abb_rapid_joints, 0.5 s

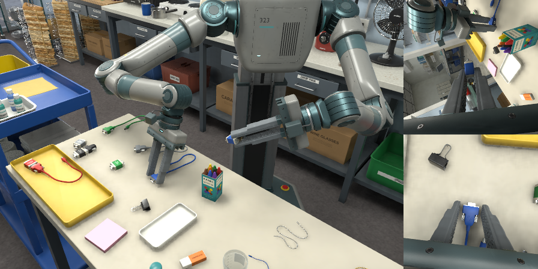R joints 43 60 -49 119 -132 101 96, 552 -441 20, 24 -29 -93, -76 -65 0, 41. L joints 57 4 -43 81 -90 65 -139, 648 -209 216, -5 -94 -34, 14 33 -93, 15. Torso joints 742. Camera 1348 -316 680, -84 2 -54, 3 100 0
T_ROB_R: MoveAbsJ [43.3,60.4,-49.1,119.5,-131.7,101.4,95.5], vmax, fine, tool0;
T_ROB_R: g_MoveTo 40.9;
T_ROB_L: MoveAbsJ [56.7,4.5,-42.9,81.3,-90.4,65.2,-139.1], vmax, fine, tool0;
T_ROB_L: g_MoveTo 14.9;
Set_torso [742.2];

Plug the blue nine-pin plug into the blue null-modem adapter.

T_ROB_R: MoveAbsJ [43.0,60.5,-49.2,119.3,-131.9,101.0,95.5], vmax, fine, tool0;
T_ROB_R: g_MoveTo 3.9;
T_ROB_L: g_MoveTo 0.0;
